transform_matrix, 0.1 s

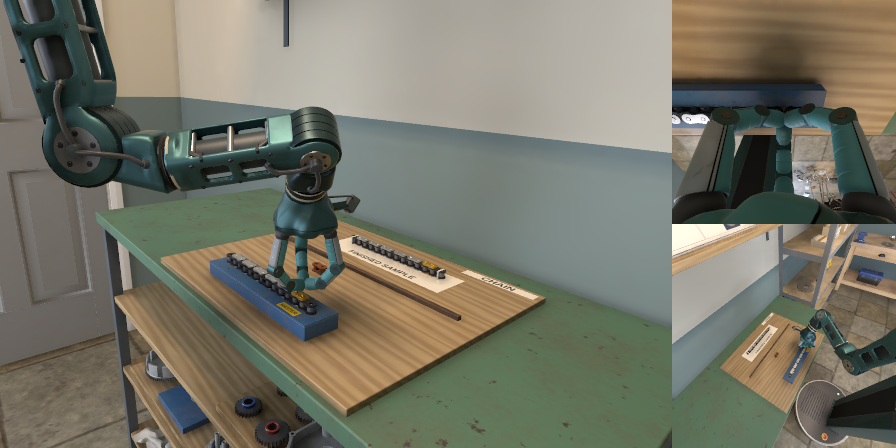R 364 -126 67, 0 0 -100, -48 -88 0, 0, tips 0 -7 138, 7 4 138, -7 4 139. Base. Camera -4 -648 368, 60 74 -30, 78 -62 3
matrix: 0.880 -0.476 0.000 0.364 -0.476 -0.880 -0.001 -0.126 0.000 0.001 -1.000 0.067; gripper: 0.000; thumb: 0.000 -0.007 0.138; index: 0.007 0.004 0.138; middle: -0.007 0.004 0.139
base: 0.000 0.000 0.000

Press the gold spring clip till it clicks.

matrix: 0.879 -0.477 0.000 0.364 -0.477 -0.879 -0.002 -0.126 0.001 0.001 -1.000 0.060; thumb: 0.000 -0.003 0.135; index: 0.004 0.002 0.135; middle: -0.002 0.001 0.134
